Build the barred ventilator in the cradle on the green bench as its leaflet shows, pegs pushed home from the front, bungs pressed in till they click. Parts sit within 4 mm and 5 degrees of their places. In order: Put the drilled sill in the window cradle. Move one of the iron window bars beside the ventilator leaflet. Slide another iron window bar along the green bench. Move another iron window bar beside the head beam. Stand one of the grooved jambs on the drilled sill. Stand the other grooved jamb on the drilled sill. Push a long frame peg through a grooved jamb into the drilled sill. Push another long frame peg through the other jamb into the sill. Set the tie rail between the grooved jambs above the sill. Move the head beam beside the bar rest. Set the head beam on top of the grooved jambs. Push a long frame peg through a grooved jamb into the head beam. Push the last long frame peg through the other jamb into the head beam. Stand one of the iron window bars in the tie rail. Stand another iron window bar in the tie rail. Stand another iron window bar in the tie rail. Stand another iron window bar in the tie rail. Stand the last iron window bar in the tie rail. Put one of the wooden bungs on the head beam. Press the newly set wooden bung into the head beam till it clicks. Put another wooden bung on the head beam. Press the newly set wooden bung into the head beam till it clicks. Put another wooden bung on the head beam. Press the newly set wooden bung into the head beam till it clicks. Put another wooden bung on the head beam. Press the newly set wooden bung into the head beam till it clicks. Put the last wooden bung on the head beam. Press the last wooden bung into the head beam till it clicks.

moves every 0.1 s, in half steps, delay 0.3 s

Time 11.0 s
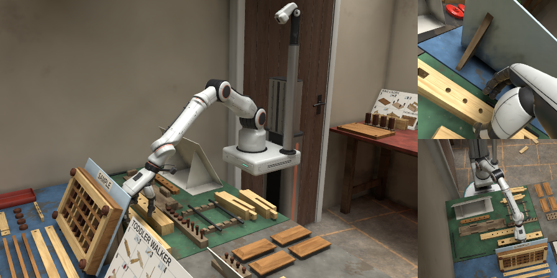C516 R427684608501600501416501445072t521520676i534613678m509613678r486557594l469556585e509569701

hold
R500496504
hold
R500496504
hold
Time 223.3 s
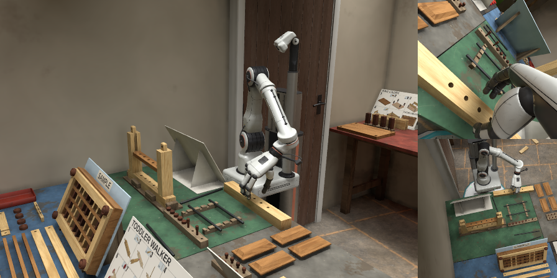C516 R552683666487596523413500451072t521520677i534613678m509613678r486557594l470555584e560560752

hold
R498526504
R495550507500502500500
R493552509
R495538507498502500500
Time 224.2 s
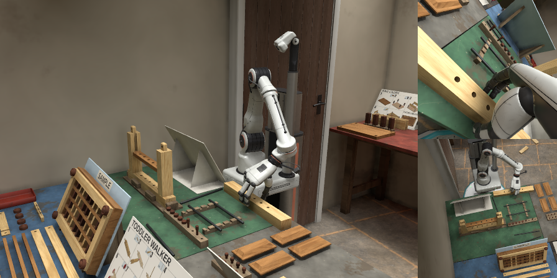C516 R551693667487596524412500452072t521520677i534613678m509613678r486557594l470555584e562560745

Rt500503500i500497500m500497500
Rt500505500i500495500m500495500
Rm500495500
Rt500504500i500496500m500495500
Rt500504500i500496500m500495500
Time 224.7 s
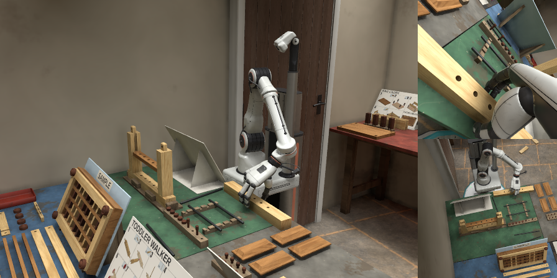C516 R551694667487596523412500452067t522522677i534610678m509610678r486557594l470555584e562561745

Rt500504500i500496500m500495500
Rt500504500i500496500m500495500
Rt500504500i500496500m500501500
Rt500499500i500496500m500501500
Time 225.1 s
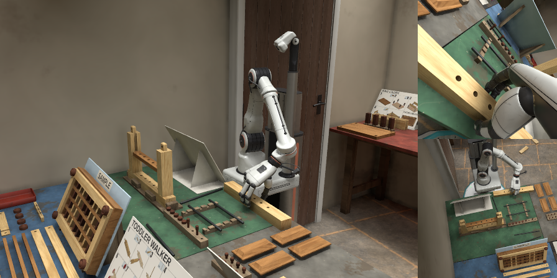C516 R551694667487596523412500452057t522527677i534606678m509605678r486557594l470555584e562561745

Rt500514498i499495499m500492498r500501498l500501499
Rt502530493i498487498m499484496r500500496l501500496
Rt503542487i497481495m499479493r500500496l501501496
R498496502i498481495r500500496l501501496
R498476502t504541487i498479495m499478493r500500496l501501496
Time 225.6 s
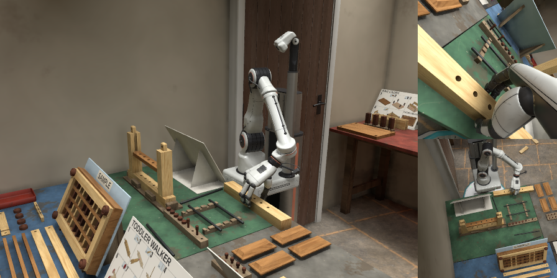C516 R551694667487596523412500452052t522530677i534603678m509603678r486557593l470556584e562561745

R498452502r500500496
R498424498r500501496l500501497
R493406493500498500500t503541487r499501496l500501497
R468410478500496498500
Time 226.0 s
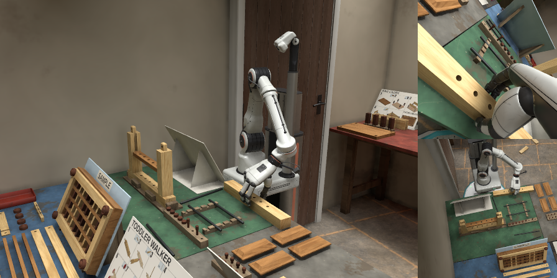C516 R551691667487596523412500452050t522531676i534602678m509602678r486557587l471557578e562560746

R442422465500492496500r499501497l500501497
R422440464498492496500
R413448469498492498500t502541487r500502498l500501498
R409448483498494500500
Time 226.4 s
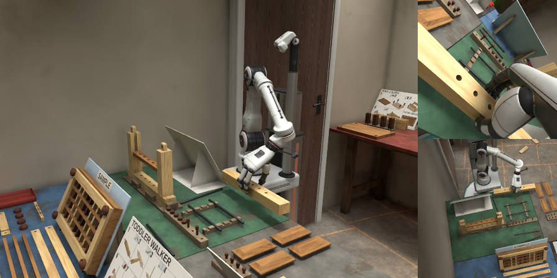C516 R547674664488597523413501450050t522531677i534602678m508602678r486557583l470558575e558559757

R410444495498496500500r500502498
R410440511
R413436522
R419436532500500502500
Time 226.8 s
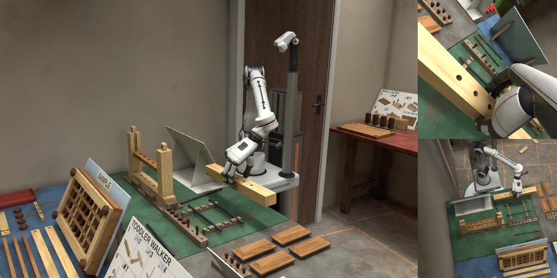C516 R528663658490597522416504445050t522531677i534602678m508602678r486559581l469559572e557559762

R423434539502500500500
R424434541502502500500
R422434543
R420436543502502502500
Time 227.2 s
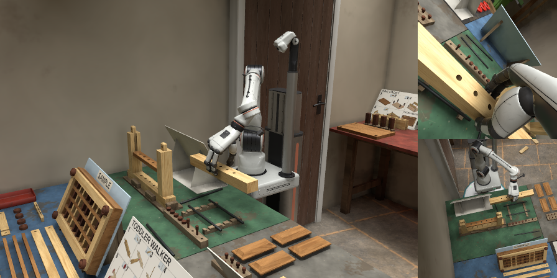C516 R510651664492597522417506445050t522531677i534602678m508602678r486560580l469559572e559560769

R424440543
R422442543502502502500
R420440545500504504500
R422444545
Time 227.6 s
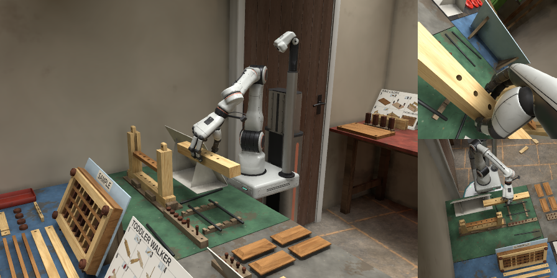C516 R493638673493597523416507446050t522531677i534602678m508602678r486560580l469559572e563560774

R422444549502502504500t501541487r499501500
R421448551
R421448551
R421450551502500504500
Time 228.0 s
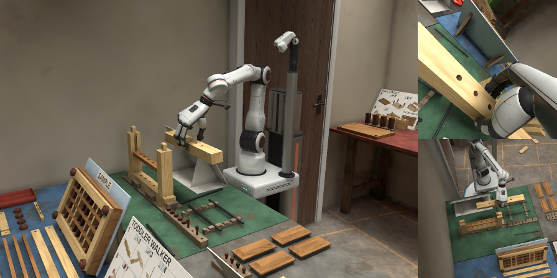C516 R476627682493597523415507448050t522531677i534602678m508602678r486560580l469559572e566561773

R422452549
R418454548499500506500
R416456546499500506500
R416460544499500506500
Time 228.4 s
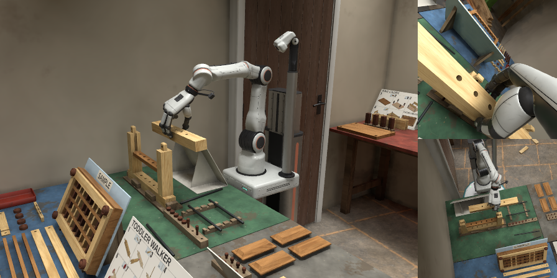C516 R458617693493597524415506448050t521531677i534602678m508602678r485561580l469559572e566560769

R414466542499498506500
R415480540499498506500
R419496536499498506500
R442516527499500506500
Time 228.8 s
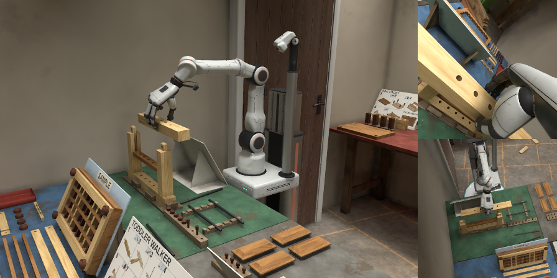C516 R439608703490597523415504447050t521531676i534602678m508602678r485561580l469559572e561559762

R470528516499500506500
R491520505
hold
hold
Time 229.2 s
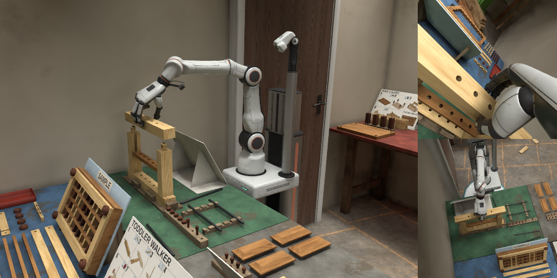C516 R424610710488597522416502446050t521531676i534602678m508602678r485561580l469559572e552559758

hold
hold
hold
R506494501
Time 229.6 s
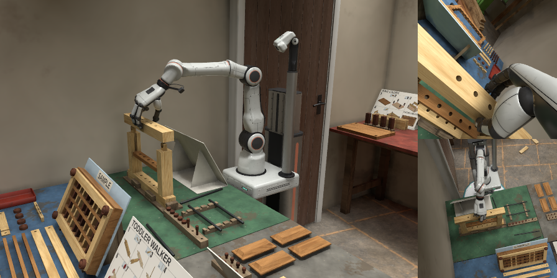C516 R423612711486597522416500446050t521531676i534602678m508602678r485561580l469559572e552559758

hold
hold
hold
R502496502
R502500500
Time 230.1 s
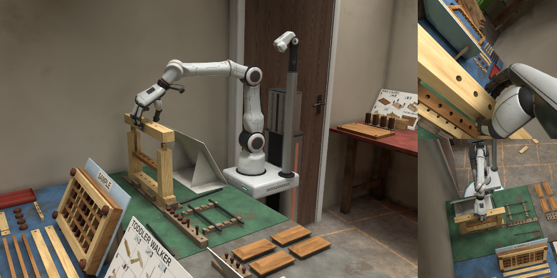C516 R423612710486597522416500446050t521531676i534602678m508602678r485561580l469559572e553559758

R502504500
R502504498
R502502498
R502502498
R502504500
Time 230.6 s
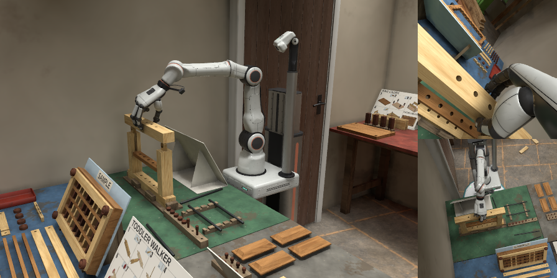C516 R423614710486597522416500446050t521531676i534602678m508602678r485561580l469559572e553559758

R502504500
R502504502
R502504502500500502500
R502504502
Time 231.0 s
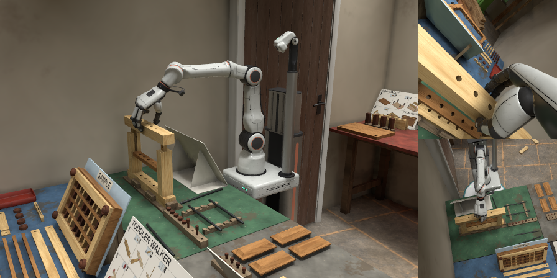C516 R423616710486597522416500446050t521531676i534602678m508602678r485561580l469559572e553559758

R502504500
R502504500
R502504500
R502504502
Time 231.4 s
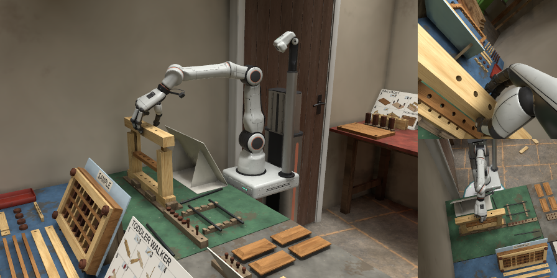C516 R423618710486597522416500446050t521531676i534602678m508602678r485561580l469559572e553559758

R502506502
R502504502
R502504500
R502504500
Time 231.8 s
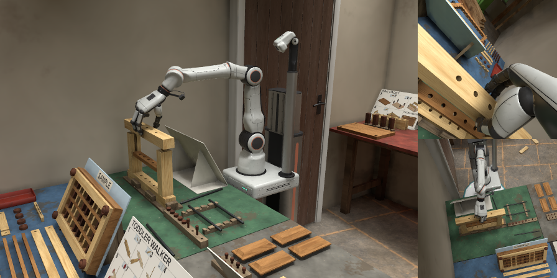C516 R423620710486596522416500446050t521531676i534602678m508602678r485561580l469559572e553559758

R502506500
R502504502
R502504502
R502504502
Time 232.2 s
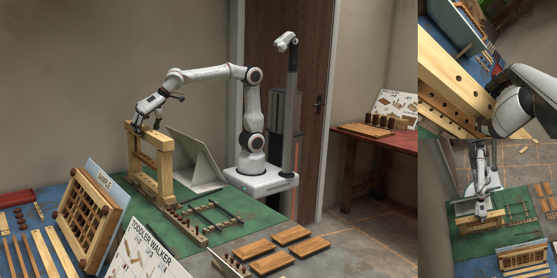C516 R423622710486596522416500446050t521531676i534602678m508602678r485561580l469559572e553559758

R504506500
R504504500
hold
hold
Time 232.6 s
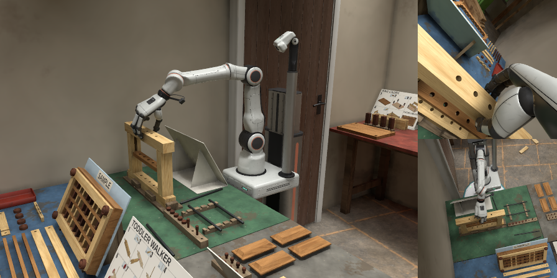C516 R423625710486596522416500446050t521531676i534602678m508602678r485561580l469559572e553559758

R502504502t501521496i499489498m500488497
Rt501500500i500499500m500499500
Rt500499500i500501500m500501500
R502504502t500499500i500502500m500501500
Rt500499500i500502500m500502500
R502496500t500498500i500502500m500502500
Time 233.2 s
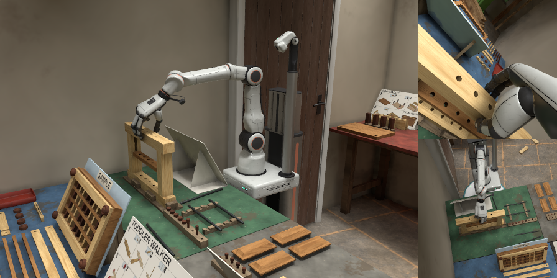C516 R423625710485596522416499446052t521530677i534603678m508603679r485561580l469559572e553559758

R502474498t500492500i500507500m500507500r500499502l501498504
R504450497t500494500i500506500m500505499r500497509l500498505
R506448497i500502500m500502499r500499507l501498508
R504456497t501500500r500499503l501499506
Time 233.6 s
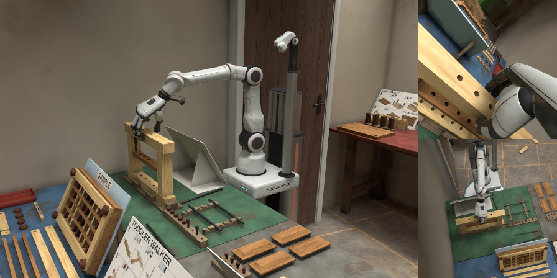C516 R423625710486596522416500446058t521528677i534606678m508606679r485561580l469559572e553559758

R502476498r500500503l500501504
R502492500l500500502
Rr500500503l501500502
Rr500500503
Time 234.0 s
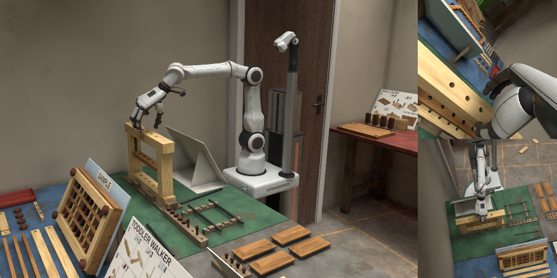C516 R424615709485596522416499446066t521523677i534610678m508610678r485558588l469556581e553559758

hold
Rt500496501i499506502m500493498
Rt500485502i496518502m499471482r500500501
Rt500472500i493527500m499461460l500499501
Rt500469498i492524498m500465442r500499501
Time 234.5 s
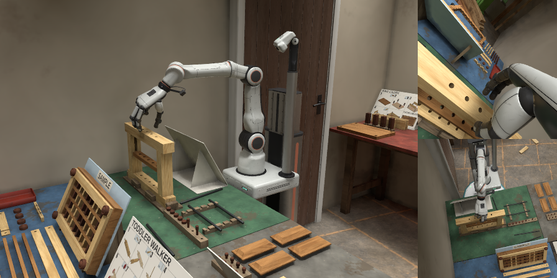C516 R424615709486596522416500446066t521523677i534610678m508610678r486558592l470557583e553559758

Rt500478497i492519496m502484453r500499501
Rm501495474
Rm500499490
hold
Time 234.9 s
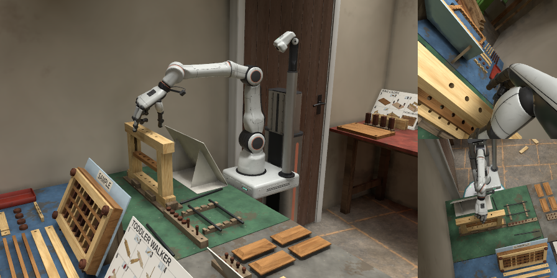C516 R424615709486596522416500446087t521494677i526639679m508567633r486558593l469556584e553559758

R502498496t500507502i500498501m500500499
R517496474504498500500t500513502i500492502
R534494450508498503500t500515501i500489502
R542492437508498503500t500510500i500489501
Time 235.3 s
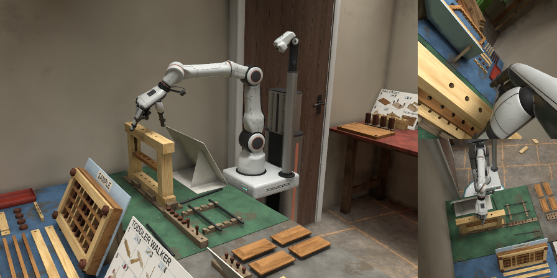C516 R424615709486596522416500446100t521484675i521648676m508562606r486557594l469556584e553559758

R544492433508496503500t500508500i500489500
R542494435508496503500t500510500i500490500
R542494435508496503500t500510500i500490500
R544494435508498503500t500509500i500490500
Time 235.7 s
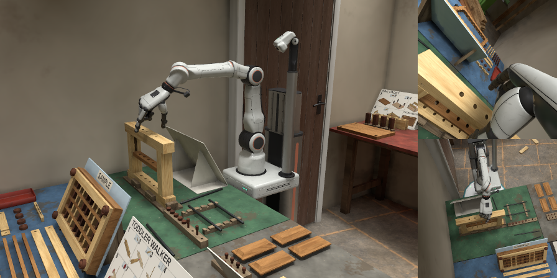C516 R430614700484595526417501445077t522501677i522636679m508562606r486557594l469556584e554559758

R544496435507498505500t500509500i500490500
R542498437507496505500t500508499i500490497
R544500435507494505500t500508495i500489490
R544504439507496505500t500508489i501488481
